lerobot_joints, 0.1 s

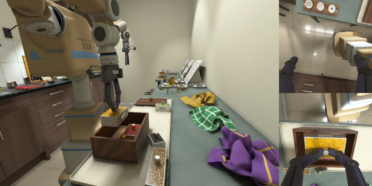R joints 105 57 -116 131 -73 -3 83, 283 -329 142, 1 3 -100, 20 98 3, 6, tips 0 -11 145, 0 12 146. L joints -3 127 7 136 -64 27 -124, 241 418 278, 0 0 -100, 0 -100 0, 126, tips 0 75 146, 0 -74 147. Torso joints 605. Base. Camera 397 -759 295, -5 97 -24, 100 4 -5
{"right_j1.pos": 105.2, "right_j2.pos": 57.3, "right_j3.pos": -116.1, "right_j4.pos": 131.3, "right_j5.pos": -73.1, "right_j6.pos": -2.8, "right_j7.pos": 83.4, "right_grip.pos": 5, "right_thumb_x.pos": 0.0, "right_thumb_y.pos": -11.1, "right_thumb_z.pos": 144.7, "right_index_x.pos": 0.0, "right_index_y.pos": 11.6, "right_index_z.pos": 146.0, "left_j1.pos": -3.0, "left_j2.pos": 126.7, "left_j3.pos": 7.4, "left_j4.pos": 136.1, "left_j5.pos": -63.6, "left_j6.pos": 26.6, "left_j7.pos": -124.0, "left_grip.pos": 100, "left_thumb_x.pos": 0.0, "left_thumb_y.pos": 74.6, "left_thumb_z.pos": 146.0, "left_index_x.pos": 0.0, "left_index_y.pos": -74.1, "left_index_z.pos": 146.5, "t1.pos": 604.8, "forward.pos": 0.0, "left.pos": 0.0, "turn_left.pos": 0.0}

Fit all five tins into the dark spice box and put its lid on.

{"right_j1.pos": 103.9, "right_j2.pos": 58.4, "right_j3.pos": -116.1, "right_j4.pos": 129.8, "right_j5.pos": -71.4, "right_j6.pos": -2.8, "right_j7.pos": 80.9, "right_grip.pos": 0, "right_thumb_x.pos": 0.0, "right_thumb_y.pos": 13.3, "right_thumb_z.pos": 131.2, "right_index_x.pos": 0.0, "right_index_y.pos": -25.4, "right_index_z.pos": 122.1, "left_j1.pos": -3.0, "left_j2.pos": 126.7, "left_j3.pos": 7.4, "left_j4.pos": 136.0, "left_j5.pos": -63.6, "left_j6.pos": 26.6, "left_j7.pos": -124.0, "left_grip.pos": 100, "left_thumb_x.pos": 0.0, "left_thumb_y.pos": 74.6, "left_thumb_z.pos": 146.0, "left_index_x.pos": 0.0, "left_index_y.pos": -74.1, "left_index_z.pos": 146.5, "t1.pos": 604.8, "forward.pos": 0.0, "left.pos": 0.0, "turn_left.pos": 0.0}
